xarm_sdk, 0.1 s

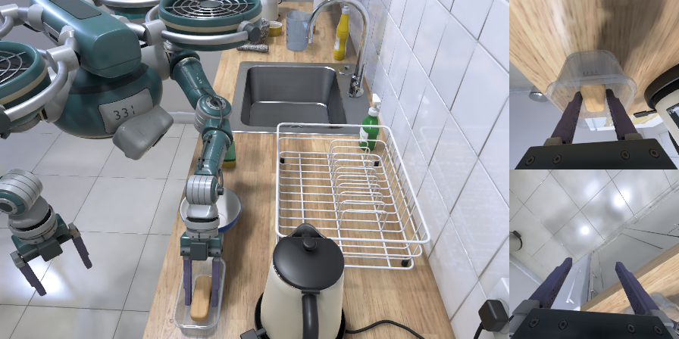R 309 -276 94, 0 0 -100, 0 100 0, 80. L 496 -87 27, 39 -39 -84, 71 71 0, 42. Camera 881 -283 742, -56 50 -66, 67 74 0
right.set_servo_cartesian([309.4, -275.6, 94.0, 180.0, 0.0, -179.9])
right.set_gripper_position(850)
left.set_servo_cartesian([496.2, -86.7, 27.2, -179.9, 33.1, 135.2])
left.set_gripper_position(450)

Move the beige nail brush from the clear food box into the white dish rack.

right.set_servo_cartesian([309.3, -275.7, 93.8, 180.0, 0.0, -180.0])
left.set_servo_cartesian([496.3, -86.8, 27.4, -180.0, 33.1, 135.2])
left.set_gripper_position(31)
